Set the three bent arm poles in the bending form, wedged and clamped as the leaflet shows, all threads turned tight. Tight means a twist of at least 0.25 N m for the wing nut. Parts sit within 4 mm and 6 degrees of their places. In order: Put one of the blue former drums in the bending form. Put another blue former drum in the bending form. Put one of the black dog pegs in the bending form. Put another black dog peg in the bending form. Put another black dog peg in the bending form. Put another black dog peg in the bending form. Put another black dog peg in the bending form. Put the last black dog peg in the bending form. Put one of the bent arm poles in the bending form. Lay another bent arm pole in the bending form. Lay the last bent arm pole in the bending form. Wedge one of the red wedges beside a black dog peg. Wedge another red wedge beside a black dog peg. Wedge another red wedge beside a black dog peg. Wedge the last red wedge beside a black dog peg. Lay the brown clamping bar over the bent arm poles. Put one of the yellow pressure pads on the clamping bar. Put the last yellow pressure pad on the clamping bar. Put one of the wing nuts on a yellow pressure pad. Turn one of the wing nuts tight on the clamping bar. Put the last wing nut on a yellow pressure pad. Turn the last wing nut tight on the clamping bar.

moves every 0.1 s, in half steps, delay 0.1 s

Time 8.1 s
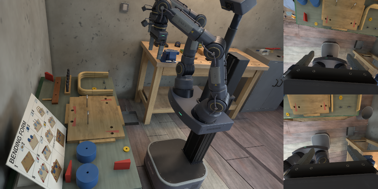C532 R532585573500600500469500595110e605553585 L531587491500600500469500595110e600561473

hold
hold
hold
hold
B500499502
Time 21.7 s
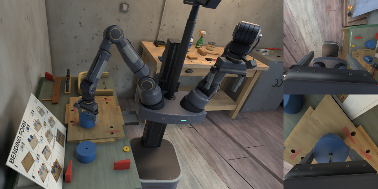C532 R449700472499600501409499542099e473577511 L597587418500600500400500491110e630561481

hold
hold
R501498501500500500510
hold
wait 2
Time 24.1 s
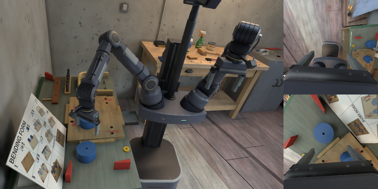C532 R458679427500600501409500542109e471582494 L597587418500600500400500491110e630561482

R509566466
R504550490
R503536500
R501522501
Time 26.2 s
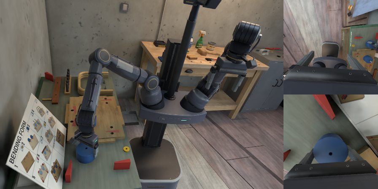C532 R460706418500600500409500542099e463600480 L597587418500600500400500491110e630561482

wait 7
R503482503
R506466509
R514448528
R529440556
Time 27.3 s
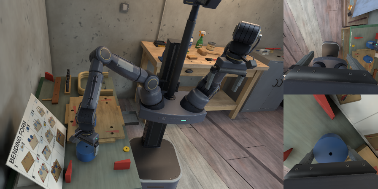C532 R460702419500600500409500542099e463598481 L597587418500600500400500491110e630561482

R543446581
R552458600e539426566
R558464611e549424567
R557464610e561426563
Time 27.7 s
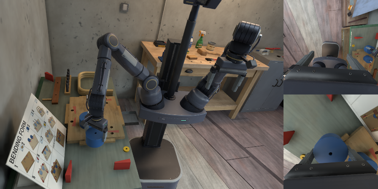C532 R470692436500600500409500542099e470583493 L597587419500600500400500491110e630561482

R552462611
R544462617
R527462616
R508460615
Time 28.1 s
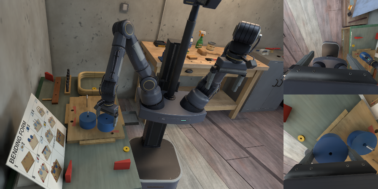C532 R480685459500600500409500541099e487566505 L597587419500600500400500491110e630561481

R486458614
R463456608
R441456600
R422458592
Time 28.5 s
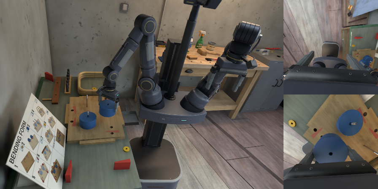C532 R475677482500600500409500542099e514555504 L597587418500600500400500491110e630561481

R410462585
R406464578
R400464575
R401466574
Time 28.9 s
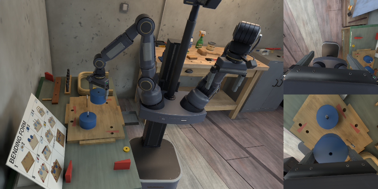C532 R457669499500600500409500541099e513555504 L597587418500600500400500491110e630561481

R413474565
R429486553
R453508535
R477528520
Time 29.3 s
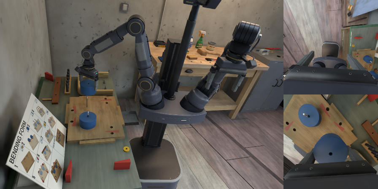C532 R440665511500600501409500541099e502558507 L597587418500600500400500491110e630561481

R494532508
R500522503
R501510501
R503500500499500501500
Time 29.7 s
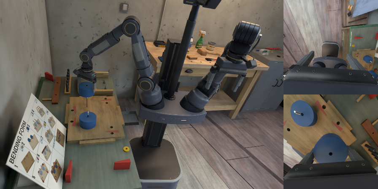C532 R438672513500600501409500541099e497561509 L597587418500600500400500491110e630561481

hold
R501496501
R501498501
R503504500
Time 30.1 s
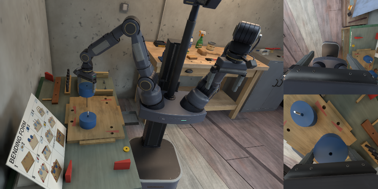C532 R438672513500600500409500541099e496561509 L597587418500600500400500491110e630561481

R506514500501500499500
R506524500
R504534501
R501556501
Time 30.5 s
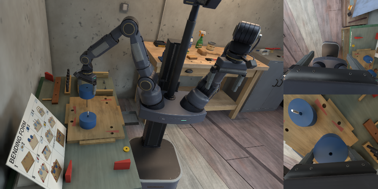C532 R438676513501600501409500541100e494562510 L597587418500600500400500491110e630561481

R501578501
R501586501
R501582501
R501562501
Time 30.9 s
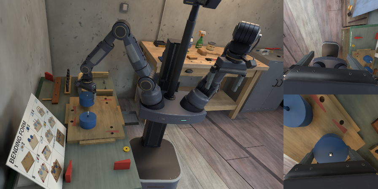C532 R438692513501600501409500541100e484568512 L597587419500600500400500491110e630561481

R501538501
R501516501
hold
hold
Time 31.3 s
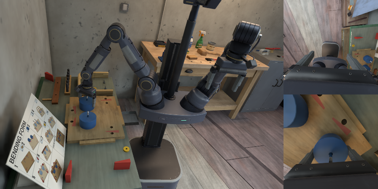C532 R438700513500600501409500541100e477573513 L597587419500600500400500491110e630561481

hold
R501500501500500500510
hold
hold
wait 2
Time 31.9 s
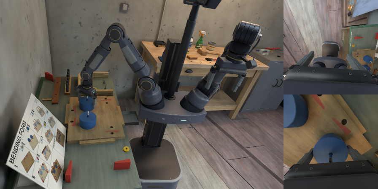C532 R438700513500600501409500541110e477574513 L597587418500600500400500491110e630561481

hold
R501484501
R501464501
R501430501500502500500
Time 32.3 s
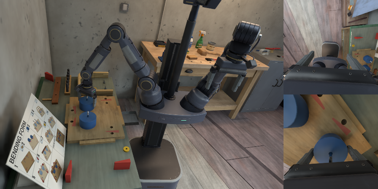C532 R438698513500600501409500541110e478573513 L597587418500600500400500491110e630561481

R499404504500504500460
R486390514500514500460
R471392528500530500460
R448418547500552500500
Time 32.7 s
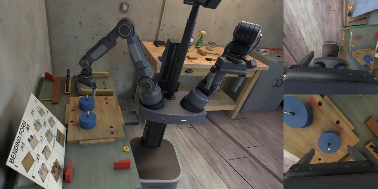C532 R435676515500600501414499551103e492563510 L597587418500600500400500491110e630561481

R430448563500568500460
R418484574499578501460
R418508577499582501460
R418520577500582500472
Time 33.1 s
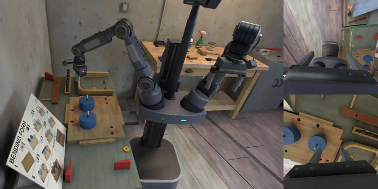C532 R422670527500600501445500584052e487566512 L597587419500600500400500491110e630561481

R416522577500584500500
R418524574501582501500
R418524574500582503500
R426528567500574503500
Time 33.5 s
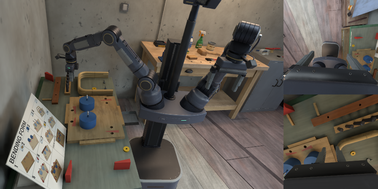C532 R404675543501600500503500600032e471580518 L597587419500600500400500491110e630561481

R436532560501564501500
R458540540501542501500
R481542518500520503500
R496534504
